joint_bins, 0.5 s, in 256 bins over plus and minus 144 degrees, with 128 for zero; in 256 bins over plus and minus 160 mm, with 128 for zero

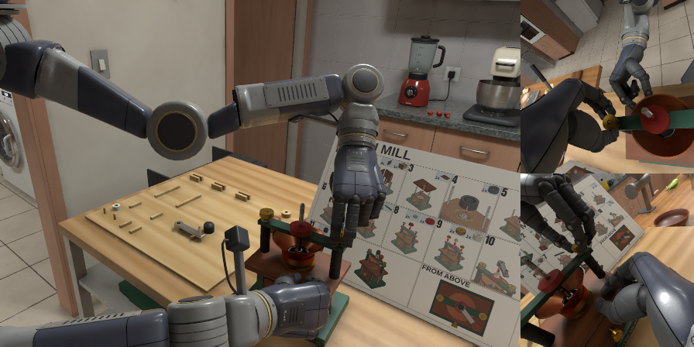R joints 66 -19 -62 99 37 -32 16, 512 -36 988, 44 80 -41, 88 -48 1, 0, tips 19 34 124, 17 55 124, 6 44 73, -10 40 64, -21 40 58. L joints -18 72 13 27 25 -106 -97, 570 -30 1066, 0 -1 -100, 44 90 -1, 17, tips 15 -31 124, 23 -62 125, 6 -63 125, -10 -43 56, -22 -42 51. Torso joints 701. Base. Camera 270 -473 1392, 31 86 -40, 94 -33 3

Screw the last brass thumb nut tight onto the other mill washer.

128 128 128 128 128 128 128 9 128 128 128 128 128 128 128 128 128 128 128 128 128 128 128 124 117 132 151 125 132 151 61 128 138 130 128 121 129 128 123 129 128 128 128 128 128 128 128 128 128 128
